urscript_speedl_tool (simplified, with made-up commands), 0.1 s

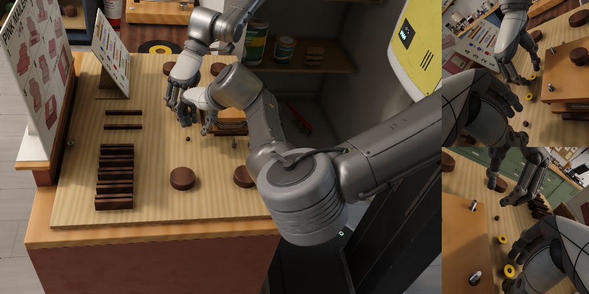R -25 696 890, -2 100 -4, -45 -4 -89, 31, tips 15 27 134, 25 74 135, 6 74 135, -11 75 131. L 16 655 759, -3 100 3, 68 4 -73, 31, tips 15 -27 134, 25 -74 135, 7 -74 135, -11 -75 131. Base. Camera 735, 8 69 72, 99 -11 0

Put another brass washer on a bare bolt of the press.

right: speedl(in_tool([0.002, -0.001, 0.029, 0.00, 0.00, 0.00]), a=5)
right: rq_move(179)
right: set_thumb([0.000, 0.000, 0.000])
right: set_index([0.000, 0.000, 0.000])
right: set_middle([0.000, 0.000, 0.000])
right: set_ring([0.000, 0.000, 0.000])
left: speedl(in_tool([0.000, 0.000, 0.000, 0.00, 0.00, 0.00]), a=5)
left: rq_move(179)
left: set_thumb([0.000, 0.000, 0.000])
left: set_index([0.000, 0.000, 0.000])
left: set_middle([0.000, 0.000, 0.000])
left: set_ring([0.000, 0.000, 0.000])
set_base([0.000, 0.000, 0.00])
